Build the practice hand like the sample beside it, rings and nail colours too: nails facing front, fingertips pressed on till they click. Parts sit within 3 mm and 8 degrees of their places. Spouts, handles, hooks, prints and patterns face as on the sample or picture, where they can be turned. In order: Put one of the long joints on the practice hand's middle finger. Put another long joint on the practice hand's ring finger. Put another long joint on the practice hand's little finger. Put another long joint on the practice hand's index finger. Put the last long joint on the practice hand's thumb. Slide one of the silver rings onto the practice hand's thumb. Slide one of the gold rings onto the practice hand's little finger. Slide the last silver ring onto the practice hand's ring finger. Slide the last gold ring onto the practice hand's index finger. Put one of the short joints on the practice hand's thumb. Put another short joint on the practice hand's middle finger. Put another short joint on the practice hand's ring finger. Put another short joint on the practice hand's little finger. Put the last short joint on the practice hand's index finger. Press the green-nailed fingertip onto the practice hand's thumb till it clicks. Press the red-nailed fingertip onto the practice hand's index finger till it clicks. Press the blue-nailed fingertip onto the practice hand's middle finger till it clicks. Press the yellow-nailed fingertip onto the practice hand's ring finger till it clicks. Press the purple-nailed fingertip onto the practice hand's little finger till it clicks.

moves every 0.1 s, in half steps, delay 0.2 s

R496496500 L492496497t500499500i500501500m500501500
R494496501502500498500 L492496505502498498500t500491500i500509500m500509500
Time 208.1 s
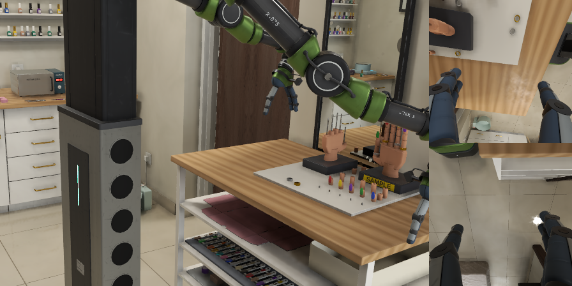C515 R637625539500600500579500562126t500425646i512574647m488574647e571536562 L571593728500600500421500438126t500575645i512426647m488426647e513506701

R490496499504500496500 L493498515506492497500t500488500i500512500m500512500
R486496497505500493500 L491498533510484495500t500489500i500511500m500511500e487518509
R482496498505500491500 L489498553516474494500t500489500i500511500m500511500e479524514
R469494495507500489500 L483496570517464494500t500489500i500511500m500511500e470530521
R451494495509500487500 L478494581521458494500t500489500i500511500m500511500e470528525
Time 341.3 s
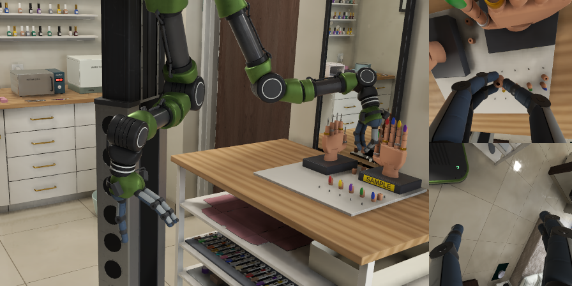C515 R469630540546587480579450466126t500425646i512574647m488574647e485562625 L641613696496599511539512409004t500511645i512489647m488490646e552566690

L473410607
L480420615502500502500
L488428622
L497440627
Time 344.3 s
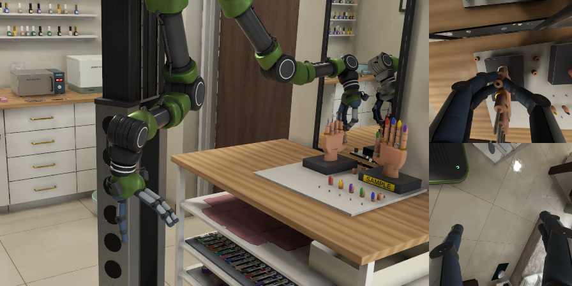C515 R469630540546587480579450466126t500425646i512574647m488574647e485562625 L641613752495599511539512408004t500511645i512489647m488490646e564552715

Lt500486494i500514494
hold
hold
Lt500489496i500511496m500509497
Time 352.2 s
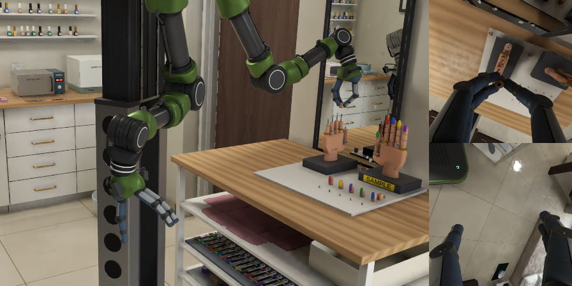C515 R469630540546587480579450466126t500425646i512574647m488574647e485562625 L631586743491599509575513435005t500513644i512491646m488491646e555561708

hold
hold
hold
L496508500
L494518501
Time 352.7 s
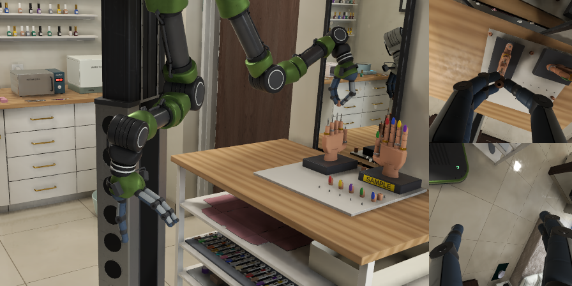C515 R469630540546587480580450466126t500425646i512574647m488574647e485562625 L630586744492599508573512432005t500513644i512491646m488491646e554561708

L494528503
L496532500
L496530500
L498528500
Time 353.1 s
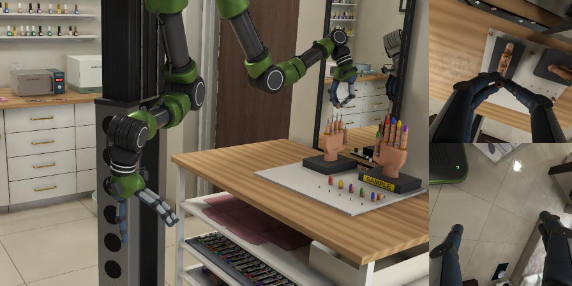C515 R469630540546587480579450466126t500425646i512574647m488574647e485562625 L630590744492599508573512433005t500513644i512491646m488491646e553562708

L498530500
L498532498
L496532498
L496530498
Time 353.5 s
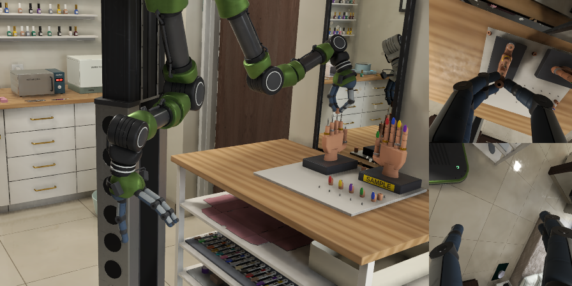C515 R469630540546587480579450466126t500425646i512574647m488574647e485562625 L630595744492599508573512433005t500513644i512491646m488491646e552562707

L496526498
L498520498
hold
L498504498
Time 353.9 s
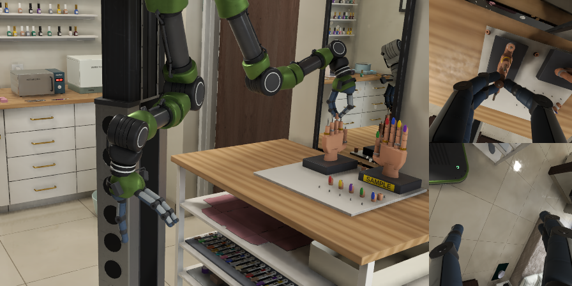C515 R469630540546587480579450466126t500425646i512574647m488574647e485562625 L630599744492599508573512433005t500513644i512491646m488491646e551563707

hold
hold
Lt500493498i500507498m500506498
Lt500501500i500501500m500501500
Lt500501500i500499500m500499500
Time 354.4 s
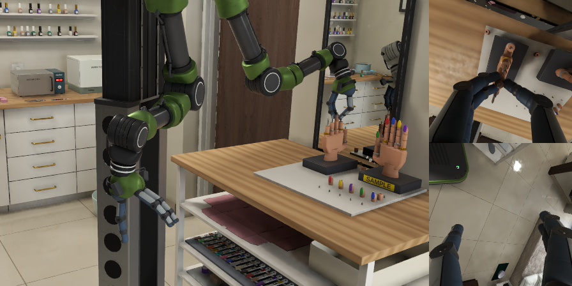C515 R469630540546587480579450466126t500425646i512574647m488574647e485562625 L630600744492599508573512433005t500513644i512491646m488491646e551563706

Lt500502500i500497500m500497500
Lt500503500i500496500m500496500
Lt500508500i500489500m500489500
Lt500515501i500483500m500482500
Lt500511501i500486500m500485500
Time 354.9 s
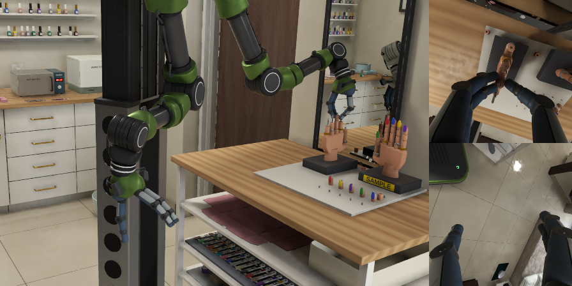C515 R469630540546587480580450466126t500425646i512574647m488574647e485562625 L630600744492599508573512433015t500518645i512485647m488486646e551563706

Lm500491500
Lt500502500
hold
Lt500501500
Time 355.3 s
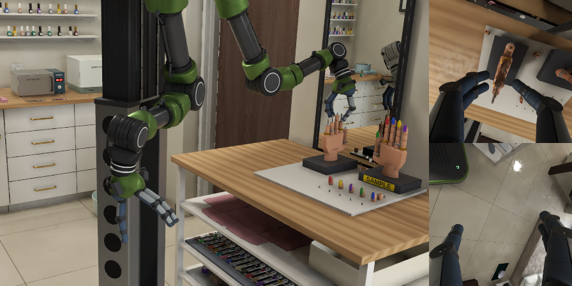C515 R469630540546587480579450466126t500425646i512574647m488574647e485562625 L630600744492599508573512433040t500529646i512472647m488472647e551563706

hold
L498494500
L498484498
L498468498
L499454486
L502444464500502500500
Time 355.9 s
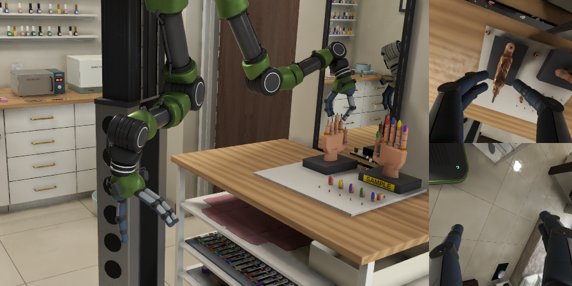C515 R469630540546587480579450466126t500425646i512574647m488574647e485562625 L630598744492599508573512433041t500529646i512472647m488471647e551563707

L507452431
L514476398500504500500
L519504375
L522530363500504500500
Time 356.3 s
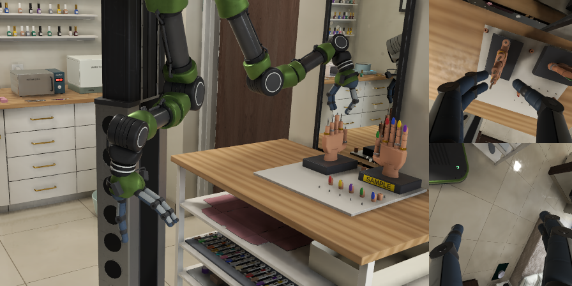C515 R469630540546587480579450466126t500425646i512574647m488574647e485562625 L632591734492599508572512432041t500529646i512472647m488471647e552563704

L522546363500504502500
L522558365500506500500
L523566369500506500500
L523570371500506500500
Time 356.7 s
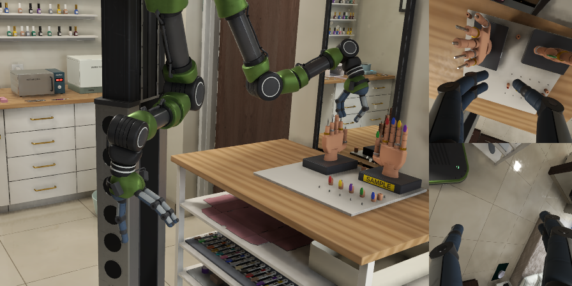C515 R469630540546587480580450466126t500425646i512574647m488574647e485562625 L636597715491599509571512430041t500529646i512472647m488471647e550566695

L523574373500506500500
L525578375500506500500
L525580377498506498500
L526584379498506498500
